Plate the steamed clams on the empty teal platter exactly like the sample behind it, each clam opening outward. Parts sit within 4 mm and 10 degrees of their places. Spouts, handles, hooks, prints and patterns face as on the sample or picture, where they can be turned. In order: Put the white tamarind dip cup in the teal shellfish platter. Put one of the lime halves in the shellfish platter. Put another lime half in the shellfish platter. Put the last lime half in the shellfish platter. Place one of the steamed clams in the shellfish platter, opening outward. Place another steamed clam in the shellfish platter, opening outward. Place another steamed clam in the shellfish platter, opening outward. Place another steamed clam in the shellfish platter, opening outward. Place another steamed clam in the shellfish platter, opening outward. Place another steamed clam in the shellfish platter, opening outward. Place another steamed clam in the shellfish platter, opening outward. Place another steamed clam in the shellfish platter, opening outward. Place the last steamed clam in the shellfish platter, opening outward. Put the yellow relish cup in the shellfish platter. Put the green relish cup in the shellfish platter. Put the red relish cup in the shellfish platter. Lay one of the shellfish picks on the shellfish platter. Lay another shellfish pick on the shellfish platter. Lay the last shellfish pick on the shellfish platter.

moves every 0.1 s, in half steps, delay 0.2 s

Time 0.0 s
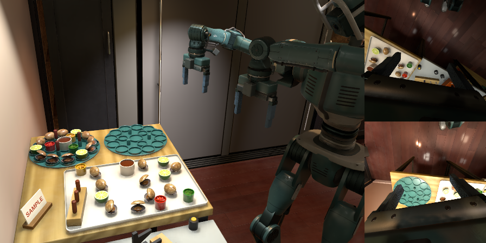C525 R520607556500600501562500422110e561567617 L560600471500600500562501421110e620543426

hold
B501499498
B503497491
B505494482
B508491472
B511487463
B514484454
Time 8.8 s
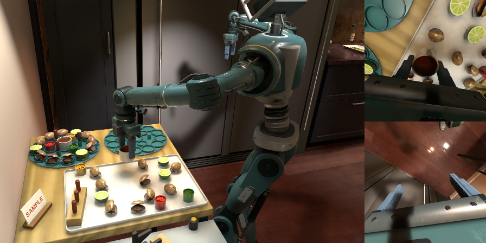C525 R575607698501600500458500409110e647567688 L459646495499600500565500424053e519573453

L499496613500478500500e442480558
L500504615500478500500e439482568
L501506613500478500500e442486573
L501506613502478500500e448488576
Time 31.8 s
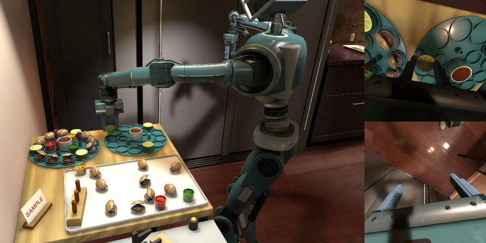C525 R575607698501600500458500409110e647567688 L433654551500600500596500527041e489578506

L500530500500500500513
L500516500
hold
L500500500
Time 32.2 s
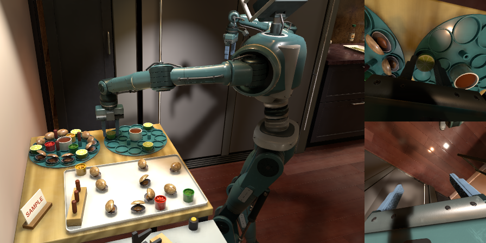C525 R575607698501600500458500409110e647567688 L433661551500600500596500526046e489581508

hold
hold
L500478498
L501454496
L503428478
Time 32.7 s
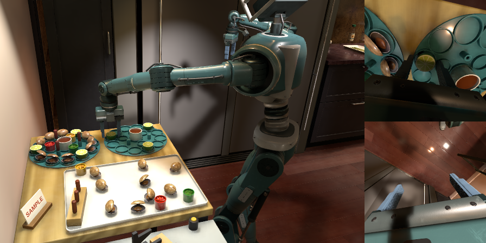C525 R575607698501600500458500409110e647567688 L433660551500600500596500526054e489581507

L508418457500500500496
L513426427
L519446408
L522470394
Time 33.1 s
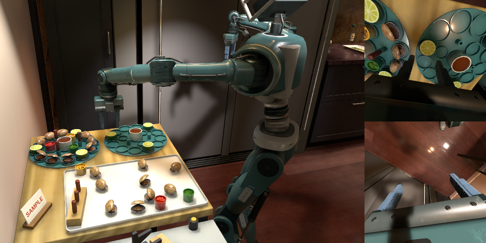C525 R575607698501600500458500409110e647567688 L434646545500600500596500526050e490574500

L521486390500502498500
L522496386e541490419
L521500388e544498424
L523502388e547502429
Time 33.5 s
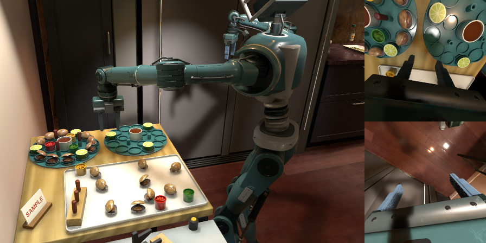C525 R575607698501600500458500409110e647567688 L439640523500600501597500526050e496570481

L523502388
L522502386498502500500
L521502388
L521502388
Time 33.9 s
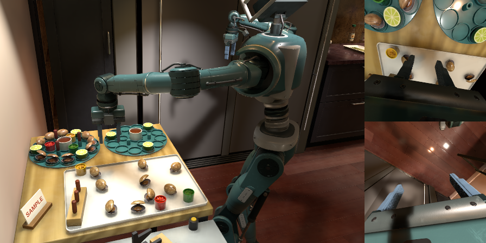C525 R575607698501600500458500409110e647567688 L444641496500600500597500525050e509571462

L521504388
L524504386
L523502388
L521502388500502500500
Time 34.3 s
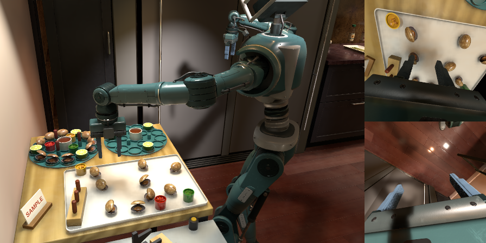C525 R575607698501600500458500409110e647567688 L448641475500600500597500525050e517573454

L521508390
L521520392
L519530400
L514540429
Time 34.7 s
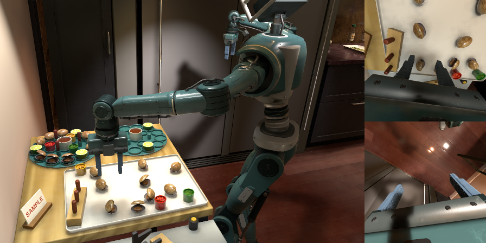C525 R575607698501600500458500409110e647567688 L453643449500600501597500524050e527576447

L508544463
L503530486
hold
hold
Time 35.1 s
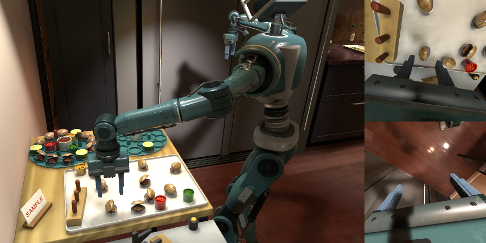C525 R575607698501600500458500409110e647567688 L456651438500600500597500524050e527577447

hold
hold
L497512503
L495528503
L497546503500498500500
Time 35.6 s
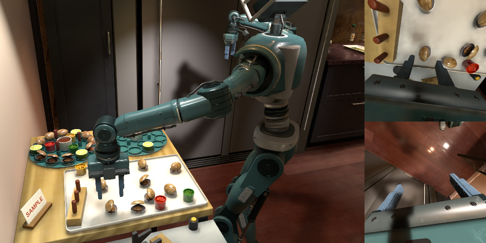C525 R575607698501600500458500409110e647567688 L455651439500600500597500524050e527577447

L500556500
L500548500
L500534498
L500516500
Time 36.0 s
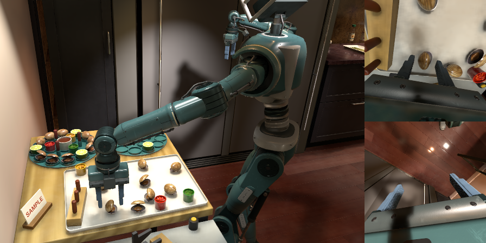C525 R575607698501600500458500409110e647567688 L455661439500600500597500525050e524577450

hold
L500500500
L500500500498500500483
hold
L500500500500500500500
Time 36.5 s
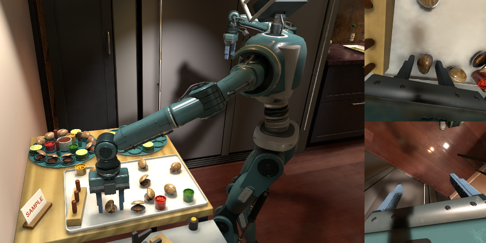C525 R575607698501600500458500409110e647567688 L455664439500600500597500525050e522578451

hold
L500500500500500500496
hold
hold
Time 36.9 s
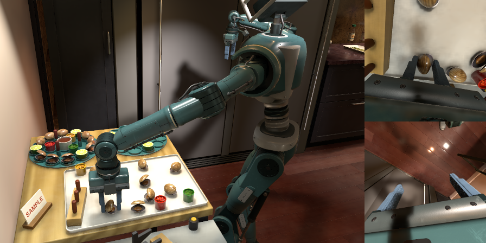C525 R575607698501600500458500409110e647567688 L455664439500600500597500525035e522578451

hold
L500480500
L501460506500502500500
L508448535502508500500
L517448568500514500500
L525460590500518500500
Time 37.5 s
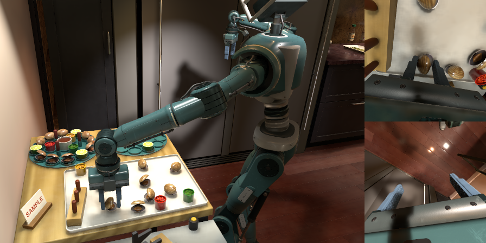C525 R575607698501600500458500409110e647567688 L455660439500600500597500524035e524577450

L528476601500520498500
L529490605500520498500
L529498607500520498500
L529502607502520500500
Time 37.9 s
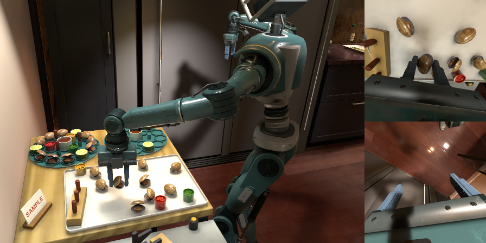C525 R575607698501600500458500409110e647567688 L459652456499600499599501512035e531577445

L529502607502520500500
L529500607502520500500
L529502607500520498500
Re500500498 L529502607500520498500e460490524
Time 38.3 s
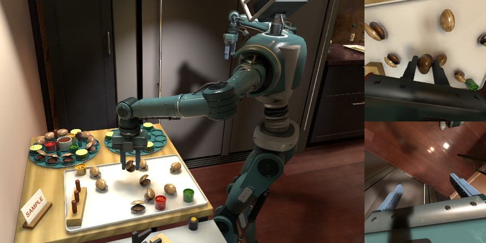C525 R575607698501600500458500409110e647567688 L466652479499600500600501498035e530577446

L529500605500520500500e455488527
L529498607502520500500e452488532
Re500498498 L531502606502520498500e446490541
L527502605500520500500
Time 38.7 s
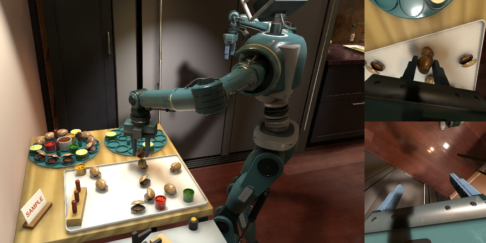C525 R575607698501600500458500409110e647567689 L473652504499600499598500481035e520575452

L527502607500520500500
L529504607500520500500
L528506603502518500500
L523508581502516500500e455496564
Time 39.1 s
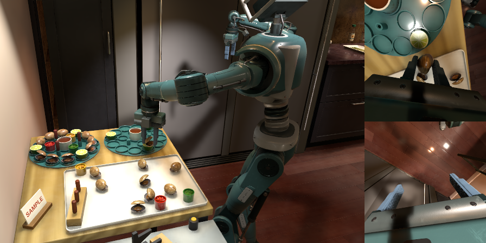C525 R575607698501600500458501409110e647567688 L478652524500600499595500469035e510573461

L516510555502512498500e469492548
L508508528e484496527
Le497504505
hold
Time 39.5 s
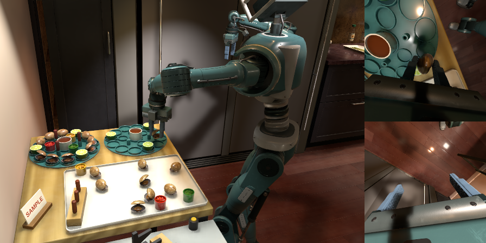C525 R575607698501600500458500409110e647567688 L483654542500600500591500458035e500572474

hold
hold
hold
L500520498
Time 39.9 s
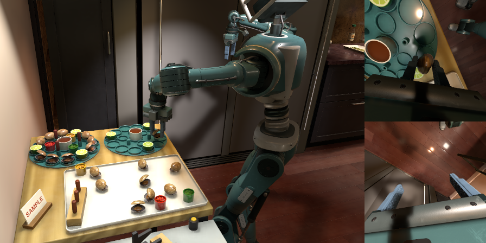C525 R575607698501600500458500409110e647568689 L483654543500600500590500457035e500573474

L500540498
L500544500
L500534500500500500511
L500518500
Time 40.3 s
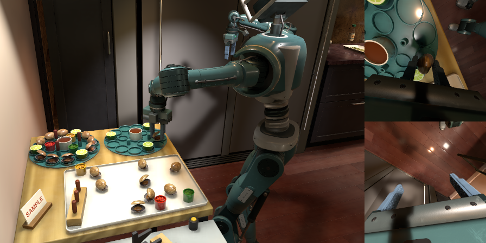C525 R575607698501600500458500409110e647568689 L483658542500600500590500457035e499574475

hold
hold
hold
hold
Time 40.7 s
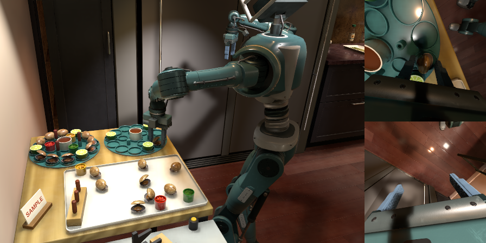C525 R575607698501600500458500409110e647568688 L483663543500600500591500457046e499576476

L500480500
L500454498
L499424496500498500500
L498408483500496500512
L496428448500492500500e539476447
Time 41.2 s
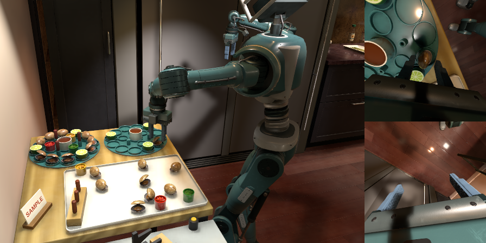C525 R575607698501600500458500409110e647568688 L483656542500600500591500458046e499574475

L494462410500486500500
L492490390500484500500
L491502385498484500500
L491502387498484500500
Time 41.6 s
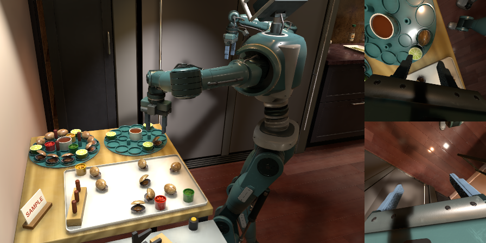C525 R575607698501600500458500409110e648566688 L482644529500600501594501465058e508570464

L491502387498482500500
L491502385500482500500
L491504385500484500500
L491504385498484500500e573522467
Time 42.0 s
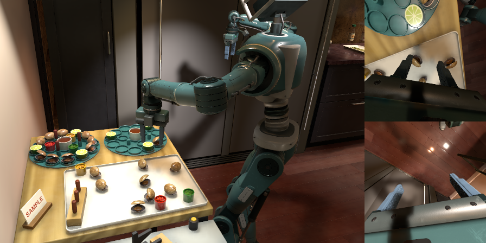C525 R575607698501600500458500409110e648566688 L480644505500600500597500476058e525574449

L491504387498484500500e563524475
L491502387500484500500e558522480
L491502387500484500500e546512486
L491504385498482500500e537508490
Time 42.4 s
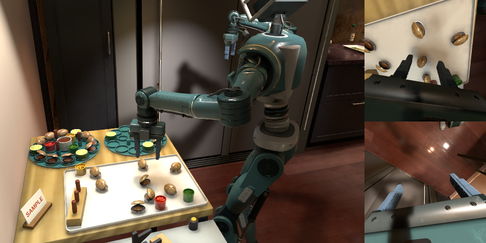C525 R575607698501600500458500409110e647567688 L478645481500600501599500488058e540579442

L491504387498482500500e528512494
L491508387498484502500
L491516393498484502500
L492526418498486500500
